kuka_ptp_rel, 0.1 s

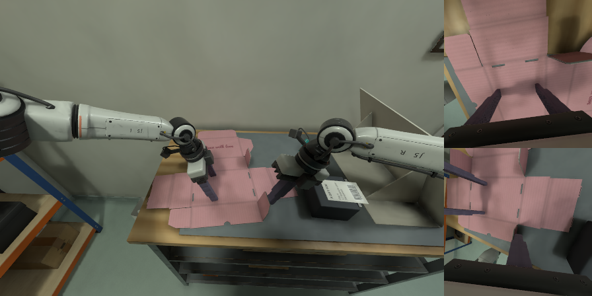R joints 86 54 -95 111 -83 67 -130, 416 -152 72, -2 34 -94, 8 -94 -34, 0. L joints 97 21 -119 85 -71 50 -30, 499 32 27, 2 -29 -96, 100 8 0, 94. Torso joints 366. Base. Head 0 42. Camera 150 0 522, 74 0 -67, 0 -100 0

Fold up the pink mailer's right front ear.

R: PTP_REL {A1 -0.33, A2 -1.76, A3 -0.03, A4 -0.14, A5 -0.83, A6 -0.45, A7 1.74}
R: GRIP(0.3)
L: GRIP(94.5)
